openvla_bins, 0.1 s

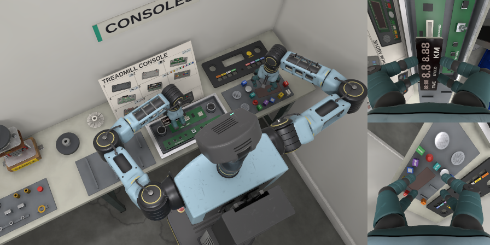R 356 -172 1481, 1 38 92, -92 -36 16, 47, tips 19 -32 131, 19 32 131, -19 32 131, -19 -32 131. L -43 -16 1470, -1 40 92, 46 82 -35, 31, tips 19 24 109, 19 -23 109, -19 -23 109, -19 24 109. Base. Camera 1435, 0 -38 -92

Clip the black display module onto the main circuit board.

128 128 128 128 128 128 110 128 128 128 128 128 128 128 128 128 128 128 128 137 127 136 128 128 128 35 128 128 128 128 128 128 128 128 128 128 128 128 128 128 128
